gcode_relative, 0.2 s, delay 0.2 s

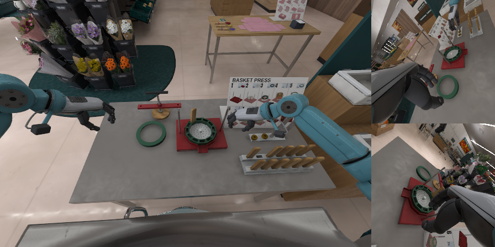R 454 -255 202, 11 -1 -99, 49 87 4, 39, tips 15 20 124, 24 74 126, 7 74 125. L 417 271 312, 0 0 -100, -70 71 0, 35, tips 15 -22 124, 24 -72 125, 7 -72 125. Base. Head -3 53. Camera 112 -4 696, 60 -3 -80, -5 -100 0

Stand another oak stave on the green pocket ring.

T1 G91 G1 X-23.9 Y-31.8 Z-12.6 A0.7 B2.2 C6.1 S39.3
